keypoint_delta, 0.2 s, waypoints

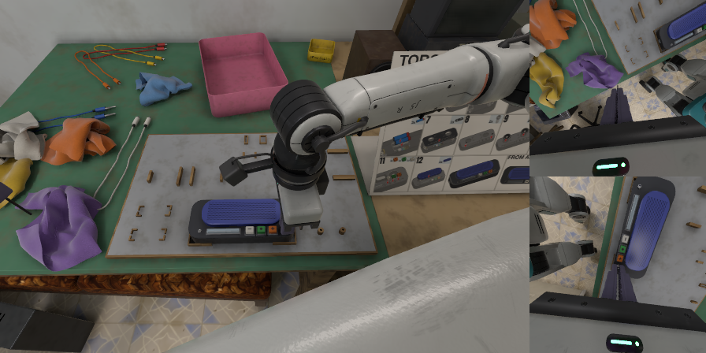R 41 442 208, 0 100 0, -12 0 99, 5. L -358 285 182, 0 100 0, 95 0 -32, 2. Base. Head -21 54. Camera 512, 0 81 59, 100 0 0

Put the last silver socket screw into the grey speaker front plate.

R500503500499500505501500495 L500500500496500501504500499 B500500500 E500500
